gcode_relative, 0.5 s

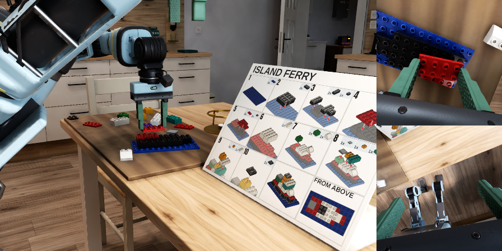R 419 -199 371, 0 0 -100, 0 -100 0, 110. L 452 165 87, 1 0 -100, -100 -3 -1, 57. Base. Camera 190 -823 341, 34 91 -25, 94 -35 0

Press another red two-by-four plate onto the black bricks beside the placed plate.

T2 G91 G1 X-10.1 Y-5.6 Z-12.3 A0.2 B0.2 C-7.5 S44.6
